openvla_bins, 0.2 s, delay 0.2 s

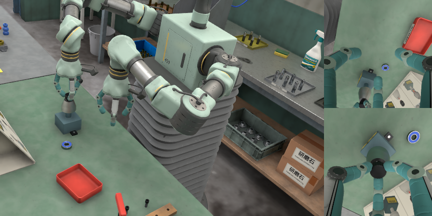R -345 -51 1293, -17 82 55, -58 36 -73, 22, tips 0 -19 146, 18 9 146, -15 9 146. L -160 22 1157, -17 82 55, 6 56 -82, 66, tips 0 41 146, 35 -20 147, -35 -20 147. Base. Camera 874, 18 -82 -54

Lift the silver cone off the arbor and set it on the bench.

128 128 128 128 128 128 13 128 125 130 132 130 131 123 130 131 128 128 128 128 128 128 119 128 128 128 128 128 128 128 128 128 128 128 128
